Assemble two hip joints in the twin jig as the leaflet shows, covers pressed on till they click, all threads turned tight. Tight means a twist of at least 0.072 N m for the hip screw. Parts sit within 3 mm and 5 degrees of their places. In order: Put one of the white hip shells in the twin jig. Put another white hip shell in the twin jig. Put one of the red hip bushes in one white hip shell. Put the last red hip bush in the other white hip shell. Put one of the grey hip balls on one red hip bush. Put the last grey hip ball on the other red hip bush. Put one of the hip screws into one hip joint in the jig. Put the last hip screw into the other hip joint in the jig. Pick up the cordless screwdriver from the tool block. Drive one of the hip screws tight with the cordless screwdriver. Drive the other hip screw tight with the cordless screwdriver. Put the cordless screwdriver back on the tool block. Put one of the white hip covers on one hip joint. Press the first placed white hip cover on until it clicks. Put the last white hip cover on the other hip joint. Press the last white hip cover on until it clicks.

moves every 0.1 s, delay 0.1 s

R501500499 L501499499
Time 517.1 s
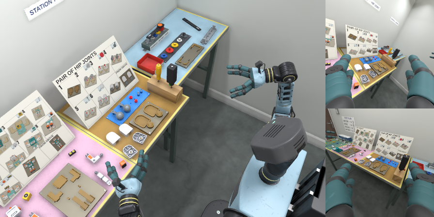C552 R576706453405529506504493600112t519434631i519566631m481566631r481434631e649763449 L470713363488507599592463514112t519566631i519434631m481434631r481566631e509768270

R501498499 L501498499
R501494499e500494500 L501494499e500494500
R501487499e500488500 L501488499e500488500
R501480499e500481499 L501480499e501481500
R501474499e500475500 L501474499e500475500
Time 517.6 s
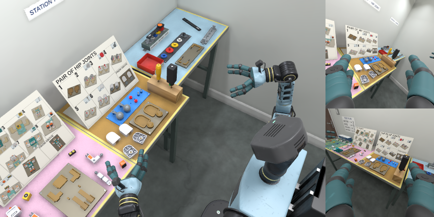C552 R576704453405529506504493600112t519434631i519566631m481566631r481434631e649762449 L470712363488507599592463514112t519566631i519434631m481434631r481566631e508766270

R501468499e501468502 L501468499e497470501
R501466499e501466504 L501466500e496468500
R501467499e501467503 L501467500e497469500
R500469500e500470502 L500469499e499471500
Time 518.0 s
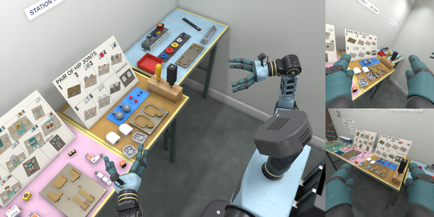C552 R576695453405529506504493600112t519434631i519566631m481566631r481434631e649752449 L470702363488507599592463514112t519566631i519434631m481434631r481566631e508757271

R500471500e500471500 L500470499e500472500
R501471499e500472500 L501471499e500472500
R501472499e500473499 L501472499e500473500
R501472499e500473500 L501472499e500472500
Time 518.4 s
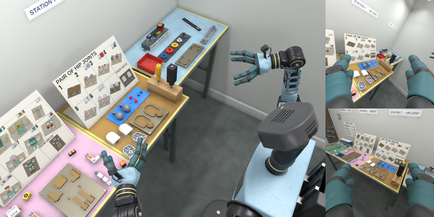C552 R576685453405529506504493600112t519434631i519566631m481566631r481434631e649743450 L470693363488507599592463514112t519566631i519434631m481434631r481566631e507748271

R501473499e500474499 L501473499e501473500
R501473499e500473499 L501473499e501473500
R501472499e500473499 L501472499e501473500
R501471499e500471500 L501471499e500471500
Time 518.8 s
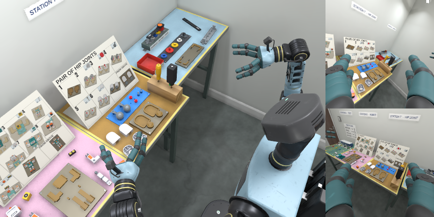C552 R576677453405529506504493600112t519434631i519566631m481566631r481434631e649734450 L470684363488507599592463514112t519566631i519434631m481434631r481566631e508739271

R501470499e500471501 L501470499e499471500
R501472499e500473500 L501472499e500473500
R501473499e500473500 L501473499e500473500
R501473499e500474500 L501473499e500474500
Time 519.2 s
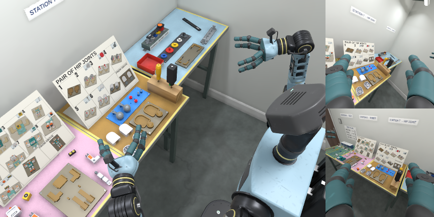C552 R576667453405529506504493600112t519434631i519566631m481566631r481434631e649725450 L470675363488507599592463514112t519566631i519434631m481434631r481566631e507730270

R501474499e500475499 L501474499e501474500
R501477499e499478496 L501477499e503476500
R501483499e499484495 L501483499e504481500
hold
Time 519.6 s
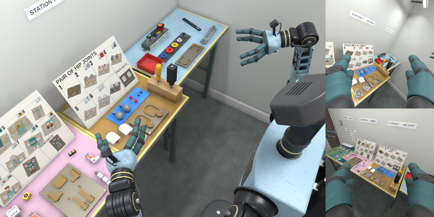C552 R576659453405529506504493600112t519434631i519566631m481566631r481434631e649717449 L470667363488507599592463514112t519566631i519434631m481434631r481566631e508722270

hold
hold
hold
hold
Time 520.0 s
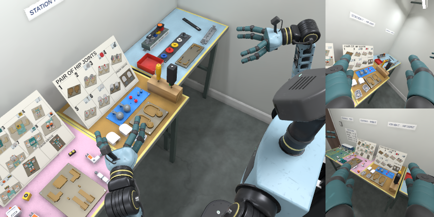C552 R576657453405529506504493600112t519434631i519566631m481566631r481434631e649715448 L470664363488507599592463514112t519566631i519434631m481434631r481566631e509719270

B505496500
R501499499 B515489499
B526482498
B535475498
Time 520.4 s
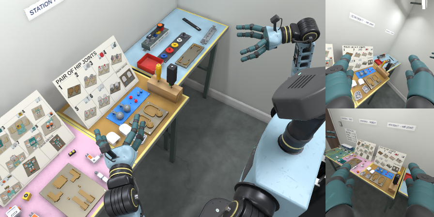C552 R575656456404529506504492600112t519434631i519566631m481566631r481434631e647714452 L469664366488506599592463514112t519566631i519434631m481434631r481566631e507719274

B542469498
B547465497
B551463497
B552462497
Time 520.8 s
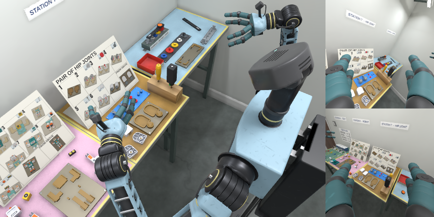C552 R566657479405529507505493600112t519434631i519566631m481566631r481434631e640714471 L460664390489507599592463513112t519566631i519434631m481434631r481566631e499719294

B550463497
B546466497
B540471498
B532477498
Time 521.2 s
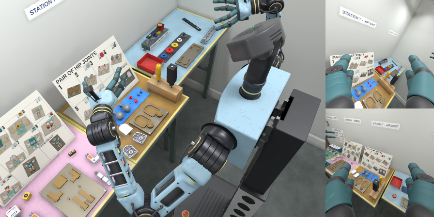C552 R558657505405529508506493600112t519434631i519566631m481566631r481434631e632714495 L451664416490507599592463512112t519566631i519434631m481434631r481566631e489719320

B523484499
B513491499
hold
L501499496
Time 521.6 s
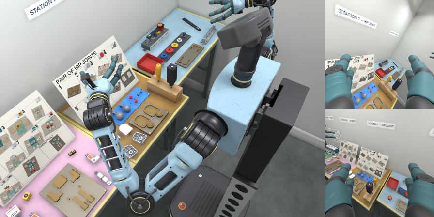C552 R555657514405529508506493600112t519434631i519566631m481566631r481434631e628714507 L448664426490507599592463512112t519566631i519434631m481434631r481566631e484719332

hold
hold
hold
hold
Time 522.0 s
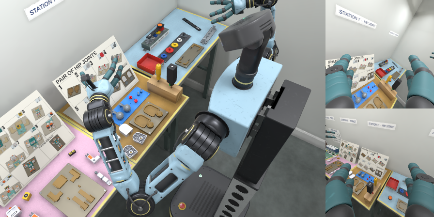C552 R555657513405529508506493600112t519434631i519566631m481566631r481434631e628714507 L448664425490507599592463512112t519566631i519434631m481434631r481566631e484719332

hold
hold
hold
hold
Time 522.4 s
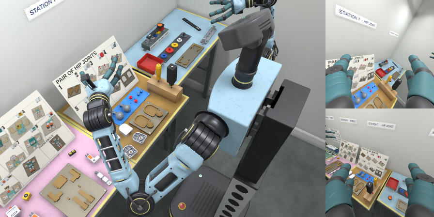C552 R555657513405529508506493600112t519434631i519566631m481566631r481434631e628714507 L448664425490507599592463512112t519566631i519434631m481434631r481566631e484719332

hold
hold
L504498500501501498500
L510495502504504494500e501501500
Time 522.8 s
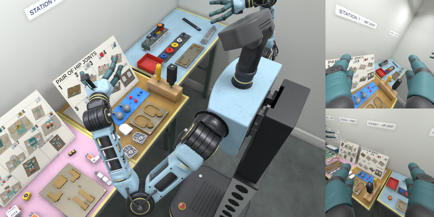C552 R555657514405529508506493600112t519434631i519566631m481566631r481434631e628714507 L448664426490507599592463512112t519566631i519434631m481434631r481566631e484719332

L518491506509507486500e502503500
L527485509515512477500e504504500
L535478510520517466500e505507501
L540471508523522455500e507508502
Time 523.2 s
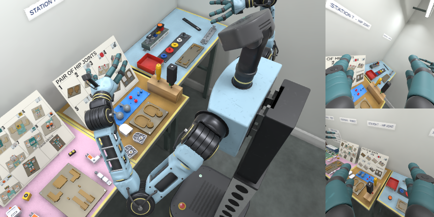C552 R555657513405529508506493600112t519434631i519566631m481566631r481434631e628714507 L454661428499497600585447500112t519566631i519434631m481434631r481566631e484719332

L541465504526528444500e508510502
L536461498527533432500e510511503
L524461492527537420500e512513503
L508465489526542409500e514515503
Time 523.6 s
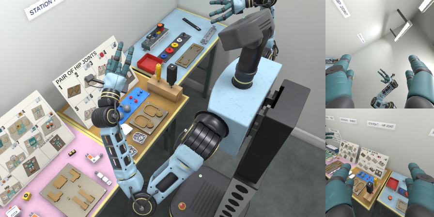C552 R555657514405529508506493600112t519434631i519566631m481566631r481434631e628714507 L467649429516464592532414461112t519566631i519434631m481434631r481566631e487722332

L488476490523546399500e516516504
L467496496521549391500e517516504
L446524506518548384500
L429560519515543378500
